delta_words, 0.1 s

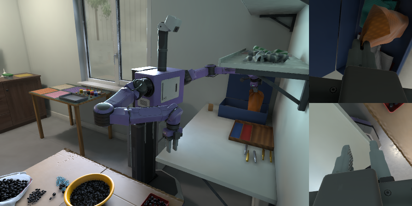R 103 559 865, 0 100 -1, -87 0 -50, 30. L 812 380 1441, 44 79 43, -42 60 -68, 3. Base. Camera 651, 1 33 94, 100 -2 0

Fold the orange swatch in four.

R right 0 L left 10 up 10 near 15 tipnear 1 cw 1 tipright 1 open 2 B500500500
